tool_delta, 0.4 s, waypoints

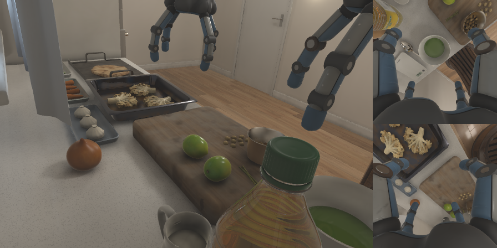R 4 159 743, -8 100 1, 59 5 -81, 162, tips 0 -93 179, 89 0 179, 0 89 179, -89 0 179. L 245 118 331, 0 100 0, -53 0 85, 195, tips 0 110 179, 110 0 179, 0 -110 179, -110 0 179. Camera 371, 3 45 89, 100 -7 0

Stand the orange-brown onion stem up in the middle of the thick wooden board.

R426540523512484484473t500512500i483500500m500483500r517500500 L500500500500500500500
